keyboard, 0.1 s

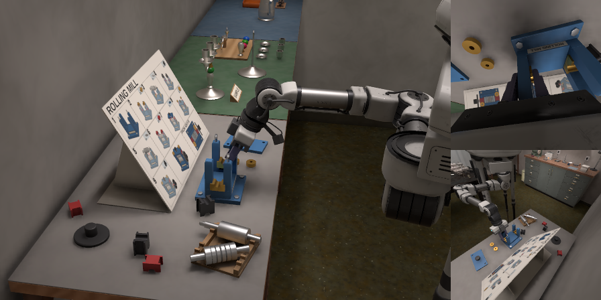R 17 719 1229, -43 90 7, -15 0 -99, 28. Base. Camera 788, 1 49 87, 100 -1 0

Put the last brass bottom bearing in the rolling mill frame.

> f1 x26
